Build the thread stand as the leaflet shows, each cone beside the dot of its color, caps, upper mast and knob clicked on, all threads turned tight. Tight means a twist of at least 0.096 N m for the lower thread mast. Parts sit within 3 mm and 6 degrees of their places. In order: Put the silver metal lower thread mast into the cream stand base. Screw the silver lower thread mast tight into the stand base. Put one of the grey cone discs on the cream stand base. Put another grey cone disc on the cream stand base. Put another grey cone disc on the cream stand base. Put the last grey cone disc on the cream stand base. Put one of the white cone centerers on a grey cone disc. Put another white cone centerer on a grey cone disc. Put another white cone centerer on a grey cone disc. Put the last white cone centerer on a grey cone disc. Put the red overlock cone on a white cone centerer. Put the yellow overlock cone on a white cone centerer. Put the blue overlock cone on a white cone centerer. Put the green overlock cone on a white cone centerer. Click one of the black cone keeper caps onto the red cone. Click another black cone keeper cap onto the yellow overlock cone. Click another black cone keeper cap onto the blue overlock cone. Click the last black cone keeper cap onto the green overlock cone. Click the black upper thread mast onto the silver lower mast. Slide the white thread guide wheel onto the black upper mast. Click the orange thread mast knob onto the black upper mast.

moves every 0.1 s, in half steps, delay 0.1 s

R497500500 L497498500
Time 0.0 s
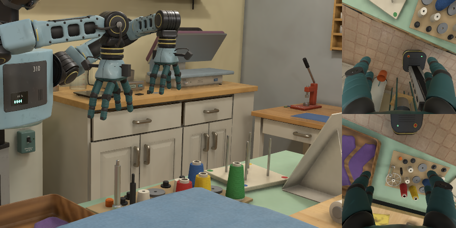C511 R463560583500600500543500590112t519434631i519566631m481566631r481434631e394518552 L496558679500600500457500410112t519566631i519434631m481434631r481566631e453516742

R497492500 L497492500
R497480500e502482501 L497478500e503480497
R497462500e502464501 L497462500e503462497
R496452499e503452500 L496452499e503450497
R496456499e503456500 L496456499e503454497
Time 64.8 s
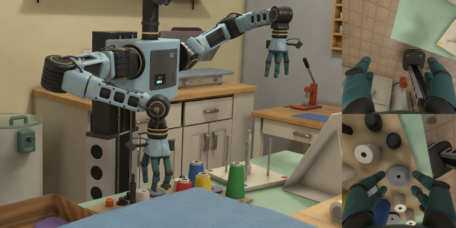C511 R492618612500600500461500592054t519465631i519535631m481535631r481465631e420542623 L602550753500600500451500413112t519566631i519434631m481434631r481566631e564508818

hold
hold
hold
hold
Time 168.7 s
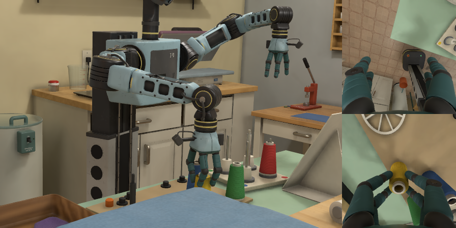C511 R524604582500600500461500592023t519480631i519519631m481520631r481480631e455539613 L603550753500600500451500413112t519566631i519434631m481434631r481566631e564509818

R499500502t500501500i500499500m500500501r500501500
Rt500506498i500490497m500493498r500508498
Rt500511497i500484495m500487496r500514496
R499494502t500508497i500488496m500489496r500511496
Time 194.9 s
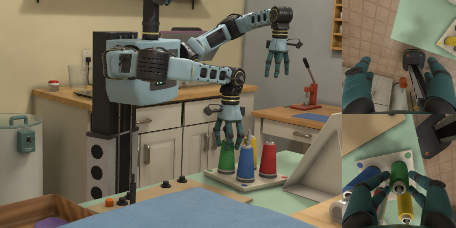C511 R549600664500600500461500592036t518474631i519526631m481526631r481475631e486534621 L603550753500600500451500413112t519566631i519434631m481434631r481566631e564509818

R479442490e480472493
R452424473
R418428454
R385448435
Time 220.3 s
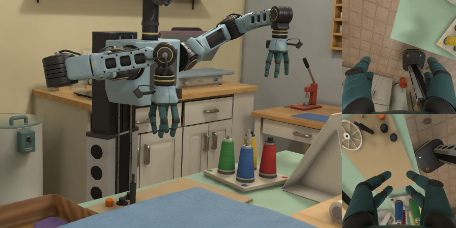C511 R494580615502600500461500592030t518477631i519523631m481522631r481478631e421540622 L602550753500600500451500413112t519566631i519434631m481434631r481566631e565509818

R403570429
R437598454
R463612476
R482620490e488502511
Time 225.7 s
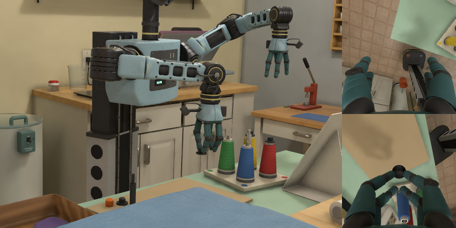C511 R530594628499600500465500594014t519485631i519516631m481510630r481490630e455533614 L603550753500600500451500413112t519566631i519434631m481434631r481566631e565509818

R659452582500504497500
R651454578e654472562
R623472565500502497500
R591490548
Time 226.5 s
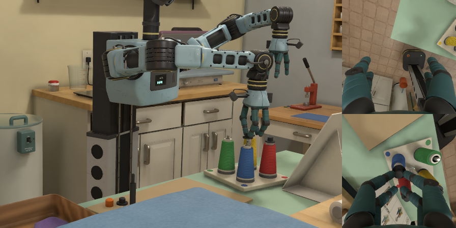C511 R566585646499600500467500594014t519485631i519516631m481510630r481490630e492527626 L603550753500600500451500413112t519566631i519434631m481434631r481566631e564509818

hold
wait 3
R496500499
hold
R497500497
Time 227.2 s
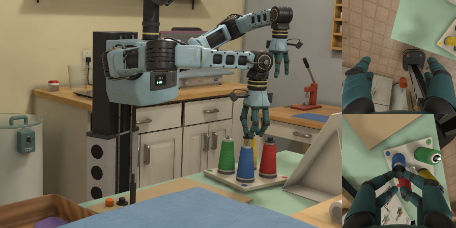C511 R567585646500600500467500595014t519485631i519516631m481510630r481490630e493527626 L603550753500600500451500413112t519566631i519434631m481434631r481566631e564509818

hold
hold
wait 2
R496506499
R496512499
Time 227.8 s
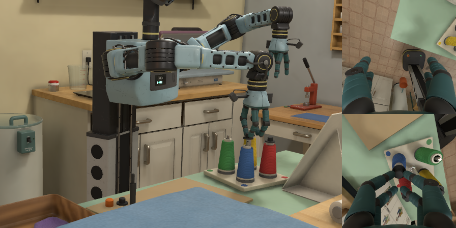C511 R567585646500600500467500595014t519485631i519516631m481510630r481490630e492528626 L603550753500600500451500413112t519566631i519434631m481434631r481566631e564509818

R496518499
R496518499
R497514500
hold
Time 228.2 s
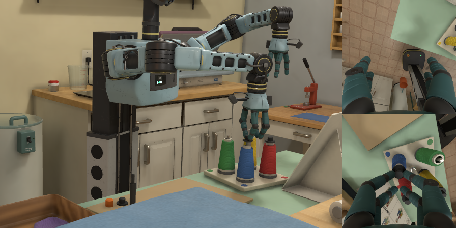C511 R566588646500600500467500595014t519485631i519516631m481510630r481490630e492529626 L603550753500600500451500413112t519566631i519434631m481434631r481566631e564509818

hold
hold
hold
Rt500507498i500488496m500494498r500506498
Rt500512495i500481491m500487493r500513493
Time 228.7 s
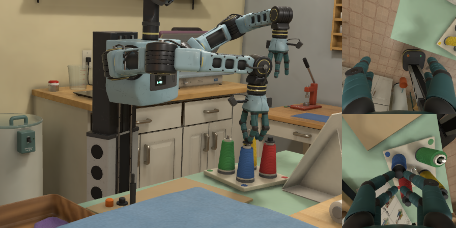C511 R566589646500600500467500595014t519485631i519516631m481510630r481490630e492529625 L603550753500600500451500413112t519566631i519434631m481434631r481566631e564509818

R497504500t500516493i500475487m500482490r500518490
R497508500
R497514500t500516493i500475488m500485492r500515492
R497516500
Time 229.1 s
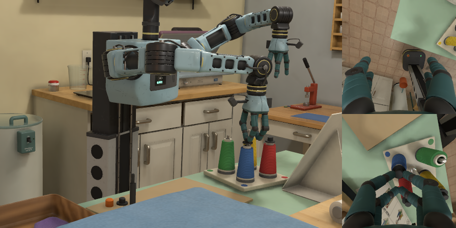C511 R566589646500600500467500595012t519486631i519514631m481505628r481494628e492529625 L603550753500600500451500413112t519566631i519434631m481434631r481566631e564509818

R497516500
R497516500
hold
R497512500501500498500
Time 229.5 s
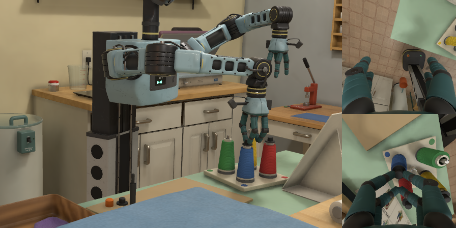C511 R566591646500600500467500595012t519487631i519514631m481505628r481494628e493530625 L603550753500600500451500413112t519566631i519434631m481434631r481566631e564509818

R497502500
R497494500
R497492500
hold
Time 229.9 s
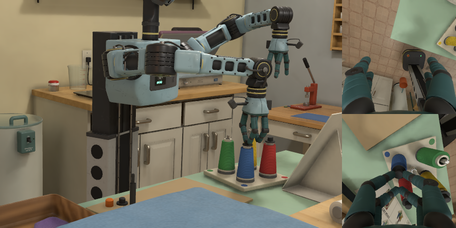C511 R566591646500600500467500594012t519486631i519514631m481505628r481494628e493530625 L603550753500600500451500413112t519566631i519434631m481434631r481566631e565509818

hold
hold
R497494500
R497492500
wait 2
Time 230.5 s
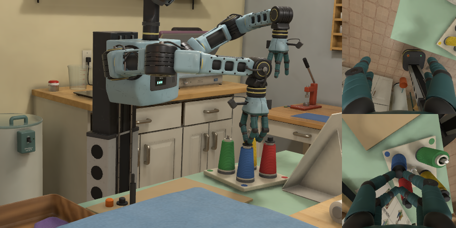C511 R566590646500600501467500595012t519486631i519514631m481505628r481494628e492530625 L603550753500600500451500413112t519566631i519434631m481434631r481566631e564509818

R497498500
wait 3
R497498500500500500500
hold
hold
Rm500486492r500514492
Rm500487492r500513492
Ri500475487
hold
Rm500488492r500512492
R497498500t500515494
Rt500509497i500485494m500495496r500505496
Rt500501499i500499499m500503500r500497500
Rt500498500i500502500m500506501r500494501
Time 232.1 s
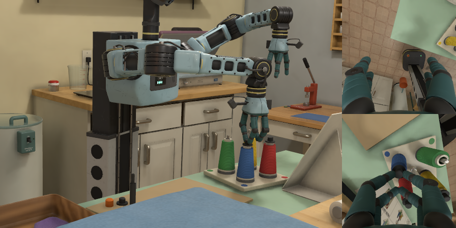C511 R566590646501600501468500595012t519486631i519515631m481506627r481494627e492530625 L603550753500600500451500413112t519566631i519434631m481434631r481566631e564509818

Rt500496500i500504500m500508501r500492501
Rt500492500i500507500m500512502r500488502
Ri500507500m500512503r500489503
Rt500496500i500504500m500509503r500491503
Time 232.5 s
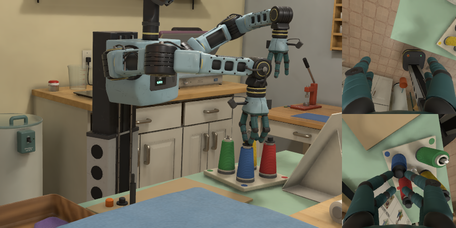C511 R566590646501600501467500595025t519480631i519520631m481516628r481484628e492530625 L603550753500600500451500413112t519566631i519434631m481434631r481566631e564509818

R497500500m500506502
R496488499r500497501
R491462498
R470444485
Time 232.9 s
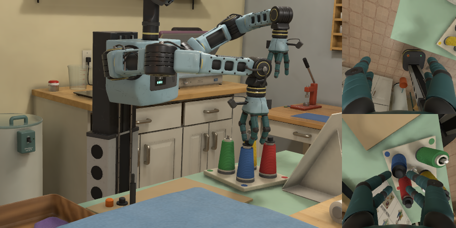C511 R566590646501600500468500595029t519477631i519523631m481523631r481477631e492530625 L603550753500600500451500413112t519566631i519434631m481434631r481566631e564509818

R430450462500502500500
R391472437
R361498417499504502500m500499500r500501500e366508445
R346516409e345516451
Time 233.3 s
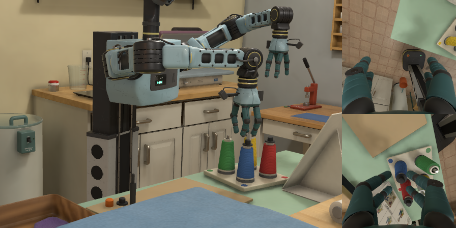C511 R559583641501600500468500595029t519477631i519523631m481523631r481477631e484528621 L603550753499600500451500413112t519566631i519434631m481434631r481566631e564509818

R340526407500504503500e339522464
R339532409
R339532409500504503500
R337534407
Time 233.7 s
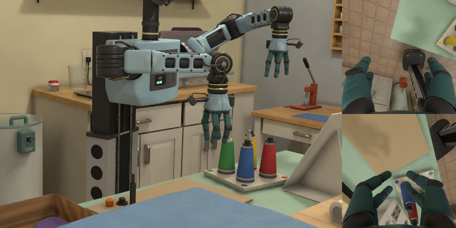C511 R532587625501600500470500595029t519477631i519523631m481522631r481478631e459531614 L603550753500600500451500413112t519566631i519434631m481434631r481566631e564509818

R337532407500504503500
R336534409500504503500
R336532409500504503500
R337534407500504503500
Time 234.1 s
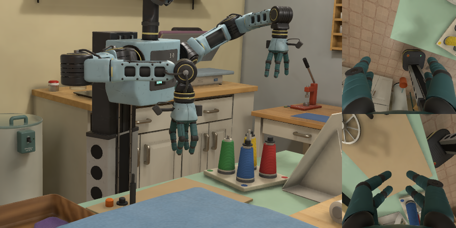C511 R508592611501600500472500596029t519477631i519523631m481522631r481478631e434538617 L602550753500600500451500413112t519566631i519434631m481434631r481566631e565509818

R339534409e391536565
R349546415500504503500
R373570430
R404588450
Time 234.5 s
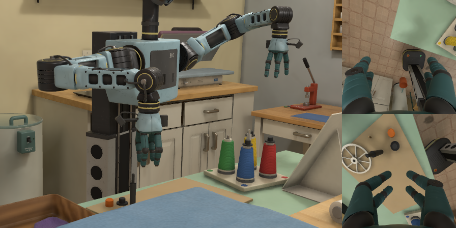C511 R484598597502600501473499596029t519477631i519523631m481522631r481478631e415543626 L602550753500600500451500413112t519566631i519434631m481434631r481566631e565509818

R439592470
R466576484
R485548496r500499500
R493524499497500500500
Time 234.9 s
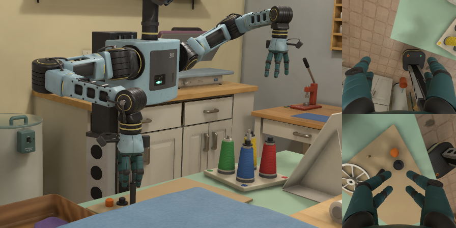C511 R475611591501600501474499597029t519477631i519523631m481522631r481478631e410544630 L602550753500600500451500413112t519566631i519434631m481434631r481566631e565509818

hold
hold
hold
hold
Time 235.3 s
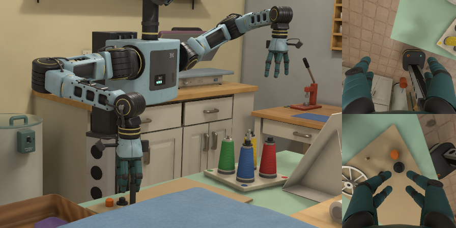C511 R474613591501600500474500597029t519477631i519523631m481522631r481477631e410544631 L602550753500600500451500413112t519566631i519434631m481434631r481566631e565509818

hold
R500498503
hold
R502498504
hold
R500498503
hold
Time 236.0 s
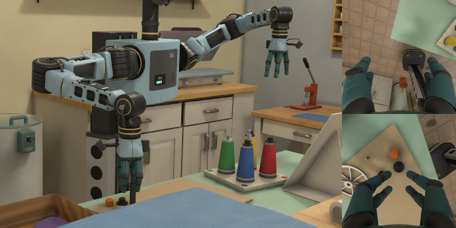C511 R475613591501600500474500597029t519477631i519523631m481522631r481477631e410544631 L602550753500600500451500413112t519566631i519434631m481434631r481566631e565509818

hold
R499516502
R499534502
R499548502
R499548502e508504494
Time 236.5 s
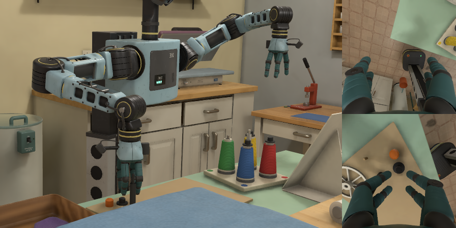C511 R475616591500600500474500597029t519477631i519523631m481522631r481477631e410544630 L602550753500600500451500413112t519566631i519434631m481434631r481566631e565509818

R497536503
hold
hold
hold
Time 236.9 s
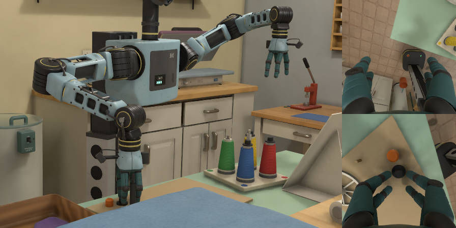C511 R475621591500600500474500597029t519477631i519523631m481522631r481477631e411545629 L602550753500600500451500413112t519566631i519434631m481434631r481566631e565509818

hold
Rt500505500i500493500m500495500r500505500
Rt500512500i500488500m500489500r500511500
Rm500489500r500511500
Rt500503499i500495498m500496499r500505499
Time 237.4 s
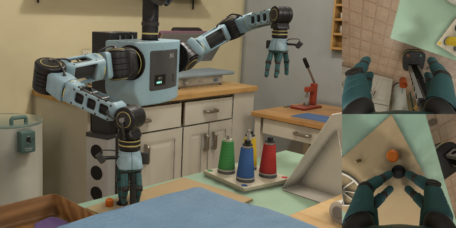C511 R475621592501600500474500597024t519480631i519520631m481520631r481479631e411545629 L602550753500600500451500413112t519566631i519434631m481434631r481566631e565509818

Ri500496498m500499499
hold
R499494502t500504499i500494498m500498499r500502499
R500472500i500495499
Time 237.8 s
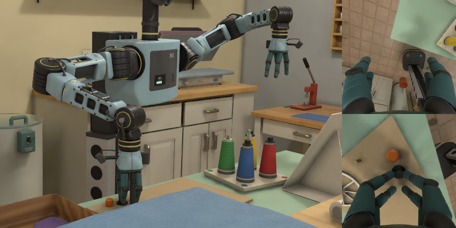C511 R475621592501600500474500597015t519484631i519515631m481513630r481487630e411545629 L602550753500600500451500413112t519566631i519434631m481434631r481566631e565509818

R500442503
R509406511
R522380524500502500500
R550378550
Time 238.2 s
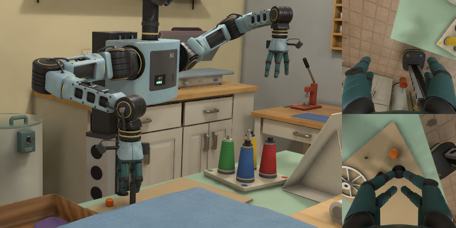C511 R475612592501600500474500597014t519485631i519515632m481511629r481488629e410545630 L602550753500600500451500413112t519566631i519434631m481434631r481566631e565509818

R577392576e532496475
R605418602502502501500
R622442616
R631458627502504501500
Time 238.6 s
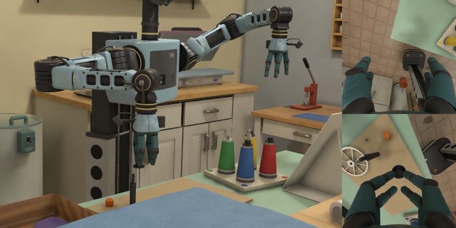C511 R487596603501600500475501597014t519485631i519515632m481511629r481488629e413544628 L602550753500600500451500413112t519566631i519434631m481434631r481566631e565509818

R637468632
R639472636501504498500
R639472636501504498500e653452452
R638472637
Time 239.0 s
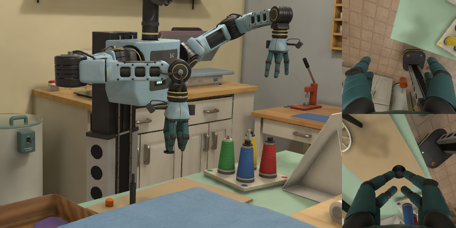C511 R508591622500600499477501597014t519485631i519515632m481511629r481488629e429539618 L603550753500600500451500413112t519566631i519434631m481434631r481566631e565509818

R638472637501504498500
R638472637
R638474637501504498500
R636474636e681462540
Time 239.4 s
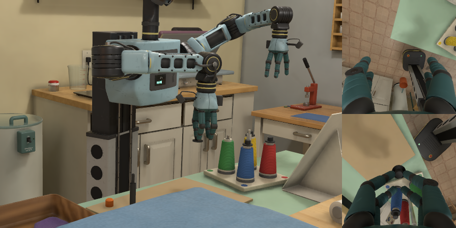C511 R530587643499600499479501598014t519485631i519515632m481511629r481488629e456531614 L603550753500600500451500413112t519566631i519434631m481434631r481566631e565509818

R629476630503504497500i500494497e668468555
R606488607e632478554
R576502580
R544508547
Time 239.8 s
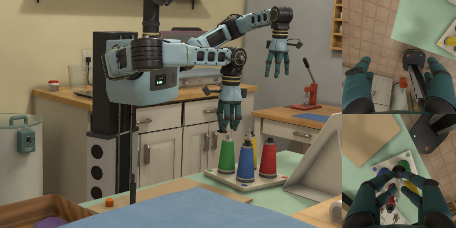C511 R549584661499600499481500598014t519485631i519515631m481511629r481488629e482526620 L603550753500600500451500413112t519566631i519434631m481434631r481566631e564509818

hold
hold
R500500503
hold
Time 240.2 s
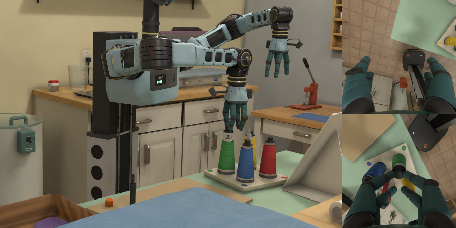C511 R553585665500600500481500598014t519485631i519515631m481511629r481488629e489526624 L603550753500600500451500413112t519566631i519434631m481434631r481566631e564509818

hold
R497506500
R496514499
R494520498
R496522499
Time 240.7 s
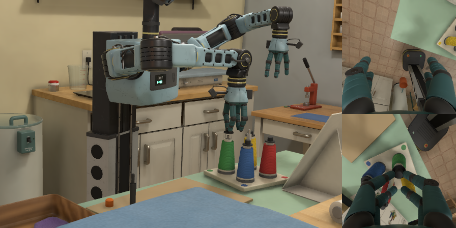C511 R554586665500600500481500598014t519485631i519515631m481511629r481488629e489526624 L603550753500600500451500413112t519566631i519434631m481434631r481566631e564509818

R496516499
hold
hold
hold
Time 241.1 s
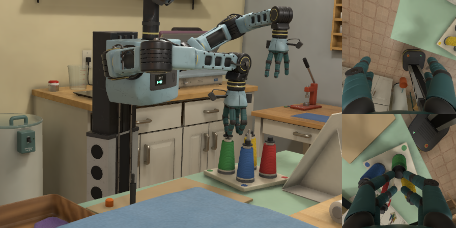C511 R553589665500600500481500598014t519485631i519515631m481511629r481488629e489528624 L603550753500600500451500413112t519566631i519434631m481434631r481566631e565509818

hold
hold
hold
hold
R497500497
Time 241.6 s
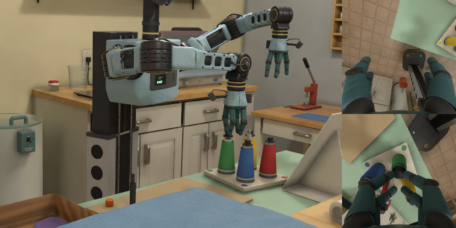C511 R553589665500600500481500598014t519485631i519515631m481511629r481488629e489528623 L603550753500600500451500413112t519566631i519434631m481434631r481566631e565509818

hold
hold
R497498500
R497498500
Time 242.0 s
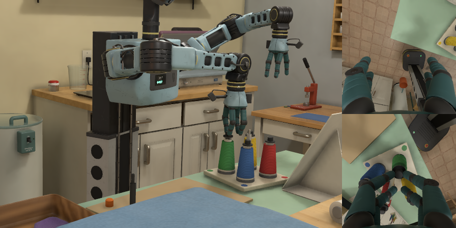C511 R553589665500600500481500598014t519485631i519515631m481511629r481488629e489528623 L603550753500600500451500413112t519566631i519434631m481434631r481566631e565509818

hold
Rt500505499i500492499m500497500r500503500
Rt500509497i500485495m500490497r500510497
R497500500t500515494i500477490m500483492r500517492
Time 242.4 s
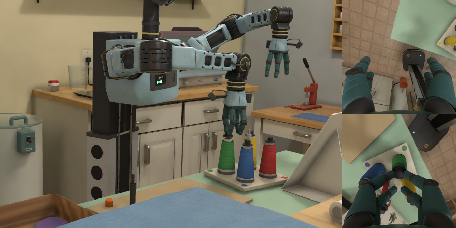C511 R553589665500600500481500598013t519485631i519515631m481510629r481490629e489528623 L603550753500600500451500413112t519566631i519434631m481434631r481566631e565509818

R497504500t500516492i500475487m500483491r500517491
R497510500t500517493i500474487m500485492
R497514500t500516493
R497516500
